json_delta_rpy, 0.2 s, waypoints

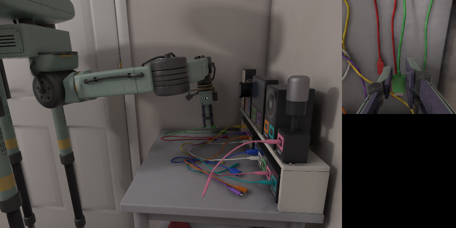R 688 287 61, 9 0 -100, 1 100 0, 19. Base. Camera 659 -620 350, -14 96 -26, 99 13 -4

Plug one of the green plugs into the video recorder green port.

{"arm": {"position": {"x": 22.6, "y": -115.6, "z": 24.2}, "rotation": {"roll": -0.1, "pitch": 0.3, "yaw": -0.2}, "grip": 0.00}, "base": {"forward": -0.3, "left": 0.1, "turn_left": 0.0}}
